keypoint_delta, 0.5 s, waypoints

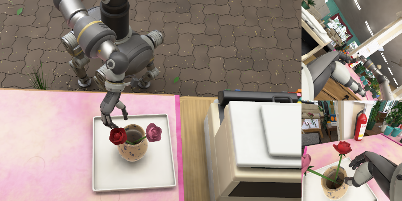R -37 1045 552, 43 85 -29, -72 13 -68, 31, tips 13 18 104, 17 61 106, 3 61 105, -10 62 102, -24 63 92. L 227 959 1150, -93 -17 -33, -34 3 94, 81, tips 13 10 103, 18 -89 104, 3 -89 105, -11 -90 102, -24 -88 86. Camera 1554, 5 85 52, 100 -6 0

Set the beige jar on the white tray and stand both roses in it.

R470478531507499504492501492t500494500i500506500m500506500r500505500l500506500
